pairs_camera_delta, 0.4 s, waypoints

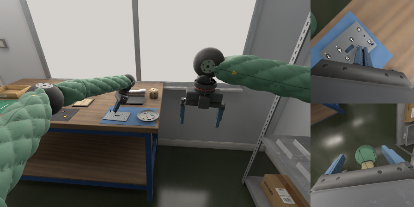R 158 64 560, 0 88 47, 98 9 -17, 110. L -262 42 1026, -44 87 20, -46 -42 78, 4. Camera 553, 0 -88 -47

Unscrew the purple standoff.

R: position x=+0 y=+1 z=+0 rotation rx=+0.1 ry=+0.0 rz=+0.0 | L: position x=+0 y=+0 z=+0 rotation rx=+0.0 ry=+0.0 rz=+0.0 grip=+15
